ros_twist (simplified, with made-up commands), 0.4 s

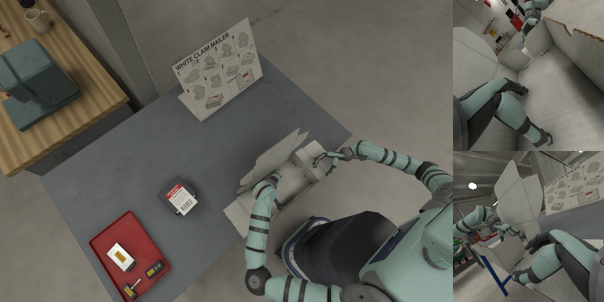R 427 -110 838, -21 93 -31, 96 26 11, 47, tips 12 9 105, 18 69 105, 4 69 105. L 523 90 812, 1 -2 -100, -27 96 -2, 81, tips 13 10 102, 18 -89 104, 3 -94 104. Base. Camera 462 416 1887, 27 -24 -93, -65 -76 0

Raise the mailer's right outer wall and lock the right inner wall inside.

right_twist: {linear: {x: -0.011, y: -0.022, z: -0.007}, angular: {x: -0.10, y: -0.29, z: -0.07}}
right_gripper: {position: 0.047}
right_thumb: {thumb_x: 0.000, thumb_y: 0.000, thumb_z: 0.000}
right_index: {index_x: 0.000, index_y: 0.000, index_z: 0.000}
right_middle: {middle_x: 0.000, middle_y: 0.000, middle_z: 0.000}
left_twist: {linear: {x: 0.000, y: 0.000, z: 0.000}, angular: {x: 0.00, y: 0.00, z: 0.00}}
left_gripper: {position: 0.073}
left_thumb: {thumb_x: 0.000, thumb_y: 0.000, thumb_z: 0.000}
left_index: {index_x: 0.000, index_y: 0.000, index_z: 0.000}
left_middle: {middle_x: 0.003, middle_y: 0.012, middle_z: 0.002}
cmd_vel: {linear: {x: 0.000, y: 0.000}, angular: {z: 0.000}}
